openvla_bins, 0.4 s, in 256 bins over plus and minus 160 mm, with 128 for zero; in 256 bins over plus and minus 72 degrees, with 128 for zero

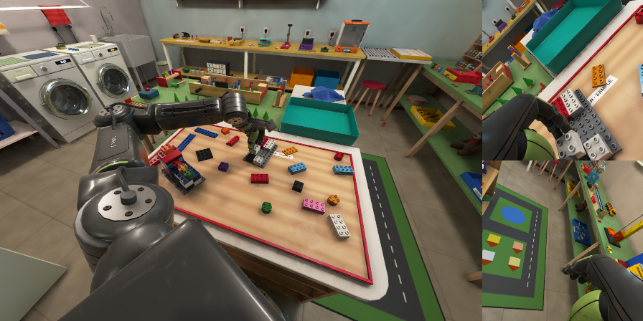R 568 283 46, 0 71 71, 70 -50 50, 96, tips 15 -12 123, 21 106 124, 4 106 125, -13 107 122, -28 104 102. L 54 -56 617, 1 70 72, -55 60 -58, 26, tips 15 -24 124, 24 -64 126, 6 -65 125, -10 -42 56, -22 -42 51. Base. Head 44 45. Camera 486, 0 -71 -71

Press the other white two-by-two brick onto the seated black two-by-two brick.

128 128 128 128 128 128 255 128 128 128 128 128 128 128 128 128 128 128 128 128 128 128 118 136 137 128 125 125 29 128 128 128 128 128 128 128 128 128 128 128 128 128 128 128 128 128 128 128 128
